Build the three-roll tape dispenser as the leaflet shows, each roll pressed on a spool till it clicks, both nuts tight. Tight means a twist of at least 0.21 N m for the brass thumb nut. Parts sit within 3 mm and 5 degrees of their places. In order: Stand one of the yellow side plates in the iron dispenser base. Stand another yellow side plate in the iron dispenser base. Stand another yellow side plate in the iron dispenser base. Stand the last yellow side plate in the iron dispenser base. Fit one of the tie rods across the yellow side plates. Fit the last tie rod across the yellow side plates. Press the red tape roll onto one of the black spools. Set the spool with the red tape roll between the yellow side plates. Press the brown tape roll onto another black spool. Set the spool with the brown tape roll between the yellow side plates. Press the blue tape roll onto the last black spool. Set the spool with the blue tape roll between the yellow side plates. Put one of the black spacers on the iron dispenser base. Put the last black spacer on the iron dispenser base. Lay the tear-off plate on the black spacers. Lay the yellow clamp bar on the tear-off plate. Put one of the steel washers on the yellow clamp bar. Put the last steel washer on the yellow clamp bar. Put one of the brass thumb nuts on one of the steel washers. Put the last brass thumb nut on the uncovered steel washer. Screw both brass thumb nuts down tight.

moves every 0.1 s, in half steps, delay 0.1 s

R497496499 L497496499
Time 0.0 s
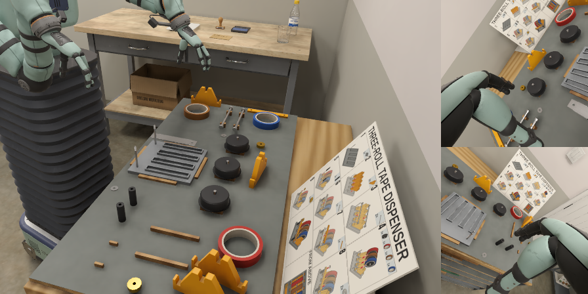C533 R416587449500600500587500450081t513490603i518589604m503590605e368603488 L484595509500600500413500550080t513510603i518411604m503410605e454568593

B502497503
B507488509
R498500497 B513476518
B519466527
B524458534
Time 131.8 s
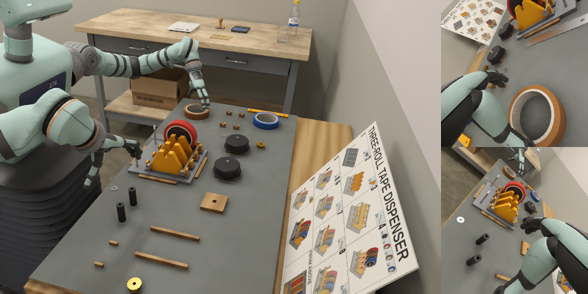C533 R451615394500600500554500584081t513473594i518605594m503606595e377585339 L486643543500600499448501586080t513526594i518395594m503394595e415630591

hold
L496510501
L496526501502502499500
L496532501
L498532501
L498526501
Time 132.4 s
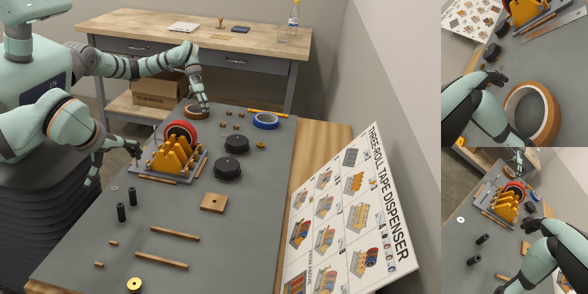C533 R451615394500600500554501584081t513473594i518605594m503606595e377585339 L485647544500600500449500586080t513526594i518395594m503394595e414633591

L498518501
L498508501e502514491
hold
hold
hold
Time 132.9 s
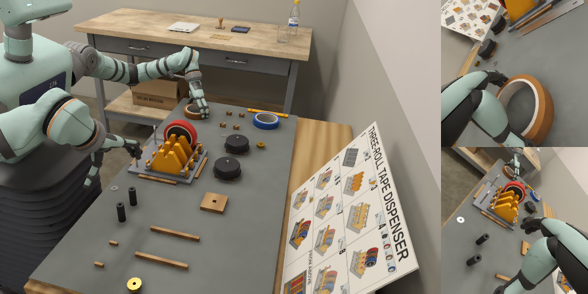C533 R451615394500600500554501584081t513473594i518605594m503606595e377585339 L485653544500600500449500586080t513526594i518395594m503394595e413637589

Lt500495503i500506504m500505504
hold
Li500506504m500506504
Lt500498502i500505504m500506504
Li500505503m500506503
Lt500499501i500501500m500506503
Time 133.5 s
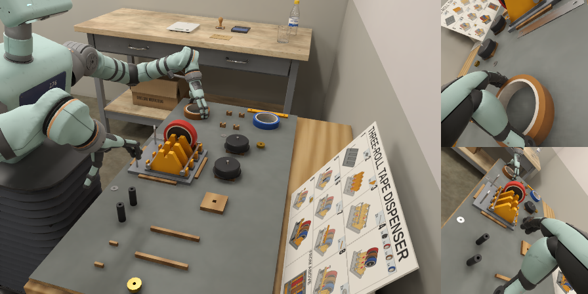C533 R451615394500600500554501584081t513473594i518605594m503606595e377585339 L485653544500600500449500586080t513522597i518401599m503400600e413637589

Lt500497501m500506503
Lt500496502
L498498501t500496503m500504503
Lt500496502i500499499m500499499
Lt500499500i500499500m500501500
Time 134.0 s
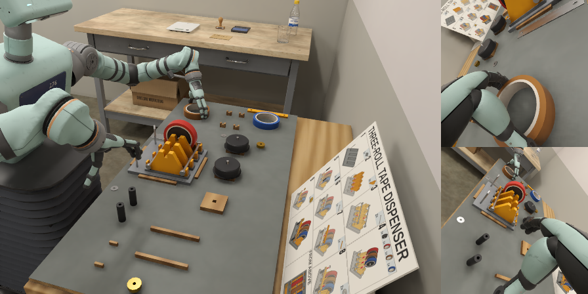C533 R451615394500600500554501584081t513473594i518605594m503606595e377585339 L485653544500600500449500586080t513518599i518402599m503406604e413637589

Lt500495501i500503501m500503500
Lt500490503i500507503m500507502
Lt500487504i500509504m500508502
Li500507503
Lt501488504i500507503m500509502
L498490499
L498472499
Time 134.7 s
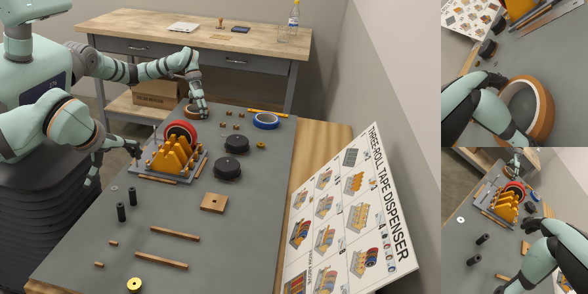C533 R451615394500600500554501584081t513473594i518605594m503606595e377585339 L485653544500600500449500586080t513515601i518405600m503407604e413637589

L504460480500498500500t499488503
L514460448500496500500
L522462420500494500500e561480480
L527462408500492500500e572484468
L527462402500492500500e576482461
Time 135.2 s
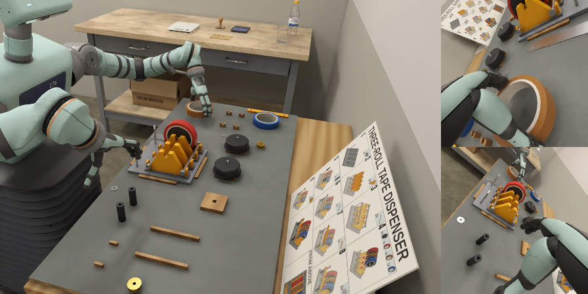C533 R451615394500600500554501584081t513473594i518605594m503606595e377585339 L489644531500600501446499584080t514513601i518405600m503407604e421631588

L527462402499492498500e576482452
L527460402498492499500e573484445
L527462402498492499500e573484437
L527462402498492499500e571484429
L527462400498492499500t498490502i499508503m501510501e569484423
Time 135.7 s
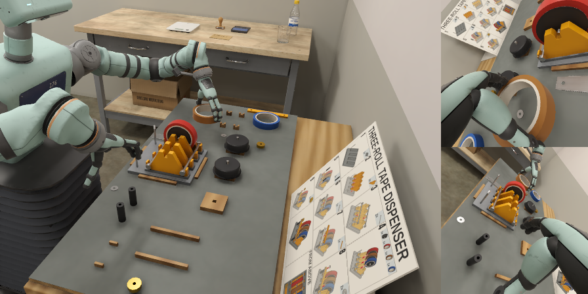C533 R451615394500600500554501584081t513473594i518605594m503606595e377585339 L498635504499600501439499580080t514513601i518405600m503407604e442625575

L527462400499492498500e563482417
L527462400499494496500e557482410
L527472400499494496500
L529490400498492499500
L529508400498492499500
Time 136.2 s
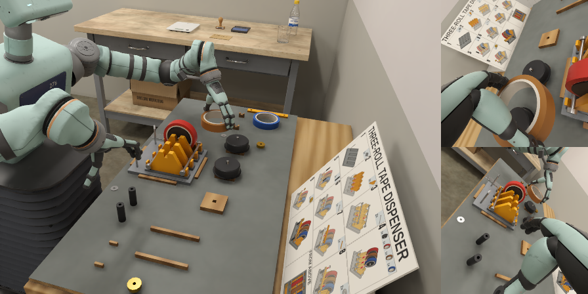C533 R451615394500600500554501584081t513473594i518605594m503606595e377585339 L506627477499600501434499575080t513513601i518404600m503407604e458619553

R498496501 L527526402499492498500
L523534410499492496500
L520532421499494496500
L514530442499496498500
L505526469
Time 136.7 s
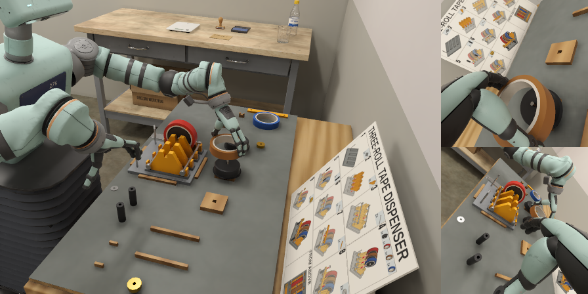C533 R451615393500600500554501584081t513473594i518605594m503606595e377585339 L513634455499600501429499571080t513513601i518404600m503407604e463619530

L501518489t498491502m501511502
L499508498
L498500501498498499500
hold
hold
